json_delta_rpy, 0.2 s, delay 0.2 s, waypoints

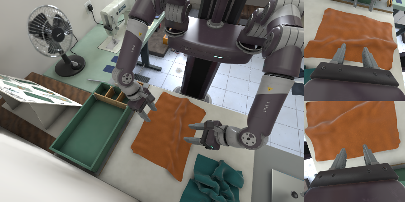R 538 -137 68, 4 44 -90, 100 -9 0, 51. L 558 51 65, -3 -74 -68, -100 4 0, 51. Base. Camera 814 15 657, -49 -25 -84, -39 92 -4

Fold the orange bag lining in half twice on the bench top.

{"right": {"position": {"x": -4.0, "y": 1.3, "z": -1.9}, "rotation": {"roll": -0.4, "pitch": 0.2, "yaw": 1.4}}, "left": {"position": {"x": -1.9, "y": -0.6, "z": -0.7}, "rotation": {"roll": -0.1, "pitch": 0.2, "yaw": -1.2}}, "base": {"forward": -0.3, "left": 0.4, "turn_left": 0.0}}
